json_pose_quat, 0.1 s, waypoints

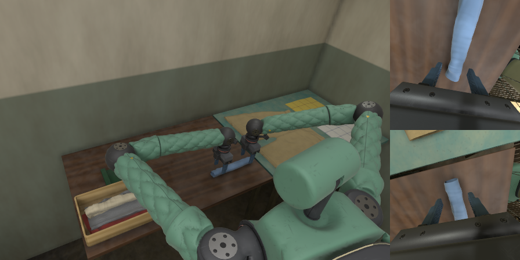R 672 -232 50, 0 0 -100, -99 -15 0, 61. L 645 -58 51, 0 1 -100, -99 -15 0, 61. Camera -224 486 1073, 72 -32 -62, -35 -93 7
{"right": {"position": [0.672, -0.232, 0.050], "rotation": [0.002, -0.759, 0.651, 0.000], "gripper": 0.061}, "left": {"position": [0.645, -0.058, 0.051], "rotation": [0.003, -0.757, 0.654, 0.005], "gripper": 0.061}}

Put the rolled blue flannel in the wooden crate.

{"right": {"position": [0.673, -0.233, 0.041], "rotation": [0.004, -0.759, 0.651, -0.004], "gripper": 0.058}, "left": {"position": [0.645, -0.058, 0.041], "rotation": [0.001, -0.756, 0.654, -0.001], "gripper": 0.058}}
